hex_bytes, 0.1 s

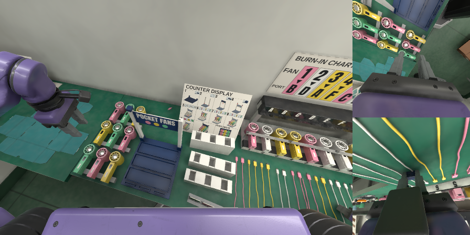R 769 743 9, 32 85 42, -80 0 60, 22. L -329 387 237, 0 100 0, 0 0 -100, 40. Base. Head 0 54. Camera 761, 0 81 58, 100 0 0

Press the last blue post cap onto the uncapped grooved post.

7D18167C680680E7FCE05800800800800800800941800800800800800
